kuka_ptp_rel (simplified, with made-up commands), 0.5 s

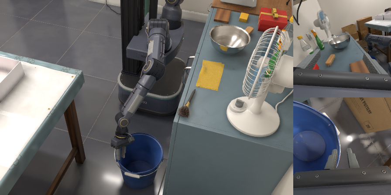R joints 77 75 -40 53 88 30 63, 48 -820 322, 9 -42 -90, -50 -81 33, 24. L joints -10 18 -9 89 69 87 51, 448 38 976, -7 -100 -7, -91 9 -39, 110. Torso joints 220. Camera 421 -1685 1754, -19 67 -72, 95 30 3

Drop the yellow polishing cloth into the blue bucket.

R: PTP_REL {A1 -1.53, A2 -4.30, A3 -0.55, A4 5.72, A5 1.72, A6 2.43, A7 -3.30}
R: GRIP(64.2)
L: PTP_REL {A1 -0.07, A2 -0.11, A3 0.02, A4 -0.32, A5 -0.01, A6 0.08, A7 0.44}
SET_torso({t1 -2.6})
